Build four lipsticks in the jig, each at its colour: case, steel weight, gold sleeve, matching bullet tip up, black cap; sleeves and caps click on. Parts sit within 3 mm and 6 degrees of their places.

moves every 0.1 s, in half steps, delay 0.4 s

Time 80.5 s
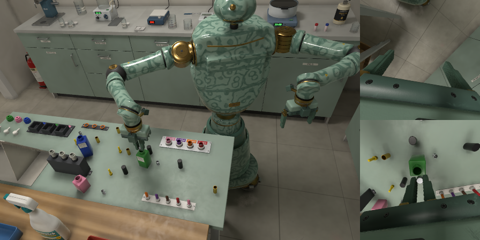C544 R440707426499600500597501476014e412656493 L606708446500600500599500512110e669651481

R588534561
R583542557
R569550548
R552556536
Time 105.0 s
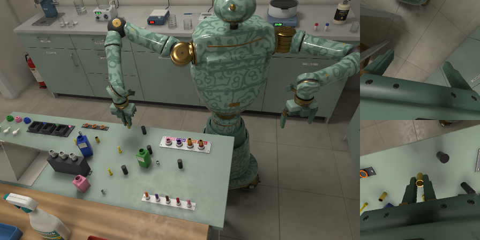C544 R416718474499600500597501476015e417618530 L606708446500600500599500512110e669651481

R602500463
R602502463
R601506461
R600510463
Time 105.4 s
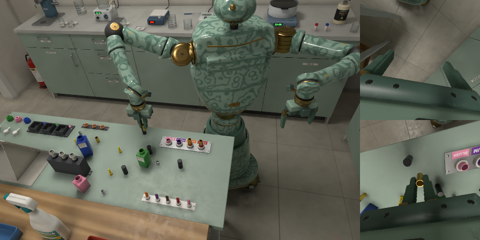C544 R438717466499600500597501476015e415621521 L606708446500600500599500511110e669651481

R590514467
R576516471e524654432
R553518478e527602450
R533520488
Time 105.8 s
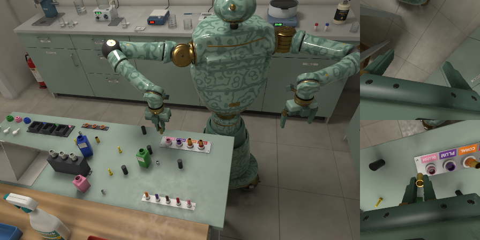C544 R459717459500600501597501476015e411636506 L606708446500600500599500512110e669651481

R515514496
hold
hold
hold
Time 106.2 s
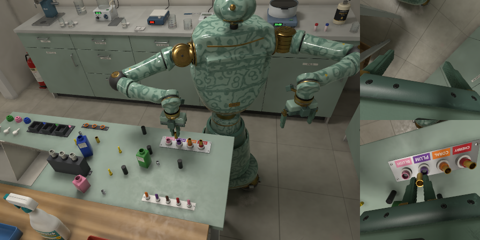C544 R475720453500600501597500476015e414666492 L606708446500600500599500511110e669651481

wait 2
R498500501
hold
R500498503
hold
